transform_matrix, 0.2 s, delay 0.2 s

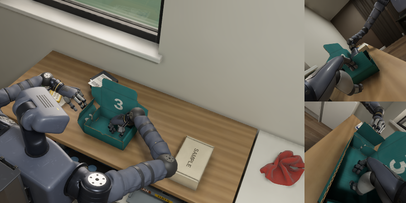R 530 10 796, 1 0 -100, 6 100 0, 27, tips 15 28 123, 23 71 124, 6 71 124, -10 41 64, -21 39 58. L 508 232 862, 7 -57 -82, -10 81 -58, 51, tips 15 -14 125, 24 -80 125, 6 -80 125, -10 -40 66, -21 -39 60. Base. Camera -410 -649 2160, 64 33 -70, 52 -85 8
right matrix: -0.998 0.060 0.009 0.530 0.060 0.998 0.000 0.010 -0.009 0.000 -1.000 0.796; gripper: 0.027; thumb: 0.015 0.028 0.123; index: 0.023 0.071 0.124; middle: 0.006 0.071 0.124; ring: -0.010 0.041 0.064; little: -0.021 0.039 0.058
left matrix: -0.992 -0.100 0.073 0.508 -0.123 0.810 -0.574 0.232 -0.002 -0.578 -0.816 0.862; gripper: 0.051; thumb: 0.015 -0.014 0.125; index: 0.024 -0.080 0.125; middle: 0.006 -0.080 0.125; ring: -0.010 -0.040 0.066; little: -0.021 -0.039 0.060
base: 0.000 0.000 0.000

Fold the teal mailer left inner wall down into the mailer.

right matrix: -0.998 0.060 0.001 0.530 0.060 0.998 -0.015 0.006 -0.002 -0.015 -1.000 0.780; gripper: 0.035; thumb: 0.015 0.023 0.124; index: 0.023 0.072 0.125; middle: 0.006 0.072 0.125; ring: -0.010 0.040 0.064
left matrix: -0.993 -0.081 0.091 0.514 -0.122 0.667 -0.735 0.186 -0.001 -0.741 -0.672 0.854; middle: 0.006 -0.079 0.125; ring: -0.010 -0.040 0.065
